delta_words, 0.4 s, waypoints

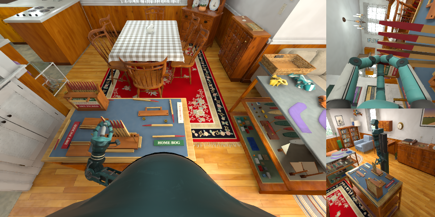R -324 574 315, -6 0 100, -40 92 -2, 7, tips 0 -9 149, 7 4 151, -16 9 153. Base. Camera 1679, 0 81 59, 100 0 0

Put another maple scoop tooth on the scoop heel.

R down 8 ccw 1 tipright 1 close 6t500502499i491495494m512493494
